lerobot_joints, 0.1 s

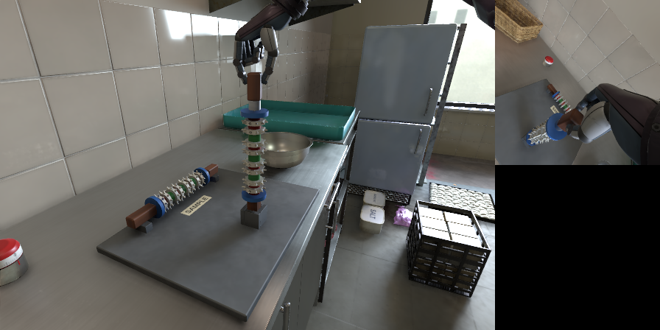R joints 132 36 -124 122 78 -56 79, 475 -70 319, -1 0 -100, 98 18 0, 11, tips 12 22 104, 14 55 105, 6 37 56, -8 33 50, -18 33 45. Torso joints 813. Base. Camera 284 401 372, 37 -84 -40, -92 -40 -1
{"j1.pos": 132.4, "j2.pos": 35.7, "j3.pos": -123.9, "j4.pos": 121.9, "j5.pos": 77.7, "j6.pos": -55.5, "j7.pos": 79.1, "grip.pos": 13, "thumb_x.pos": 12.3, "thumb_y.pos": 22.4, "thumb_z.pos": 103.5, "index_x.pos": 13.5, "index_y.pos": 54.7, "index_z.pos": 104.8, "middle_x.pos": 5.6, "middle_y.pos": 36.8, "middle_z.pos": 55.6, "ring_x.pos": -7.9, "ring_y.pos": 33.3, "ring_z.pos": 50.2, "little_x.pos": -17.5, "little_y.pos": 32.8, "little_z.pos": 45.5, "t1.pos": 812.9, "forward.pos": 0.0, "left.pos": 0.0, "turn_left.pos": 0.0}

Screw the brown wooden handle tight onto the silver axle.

{"j1.pos": 134.6, "j2.pos": 24.7, "j3.pos": -125.6, "j4.pos": 119.3, "j5.pos": 82.1, "j6.pos": -69.1, "j7.pos": 108.4, "grip.pos": 0, "thumb_x.pos": 14.4, "thumb_y.pos": 32.4, "thumb_z.pos": 101.5, "index_x.pos": 14.5, "index_y.pos": 45.3, "index_z.pos": 102.1, "middle_x.pos": 5.6, "middle_y.pos": 36.8, "middle_z.pos": 53.8, "ring_x.pos": -7.9, "ring_y.pos": 33.3, "ring_z.pos": 48.8, "little_x.pos": -17.3, "little_y.pos": 32.8, "little_z.pos": 44.3, "t1.pos": 813.4, "forward.pos": 0.1, "left.pos": 0.2, "turn_left.pos": 0.0}
